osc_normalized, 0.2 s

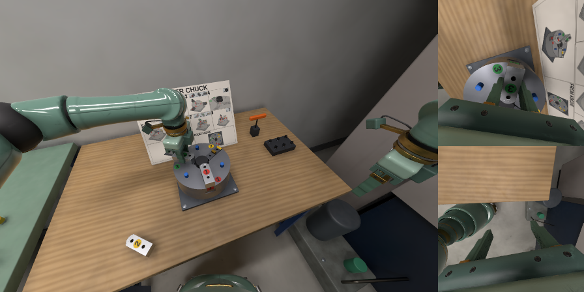R 350 -384 196, 0 0 -100, 52 -86 0, 80. L 494 132 128, 0 -1 -100, 99 -17 0, 32. Base. Camera 153 1 537, 69 1 -72, 1 -100 0

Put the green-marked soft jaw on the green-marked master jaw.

[0.000, 0.000, 0.000, 0.000, 0.000, 0.000, -0.45, 0.002, 0.000, -0.003, 0.000, 0.000, 0.000, 0.64, 0.000, 0.000, 0.000]
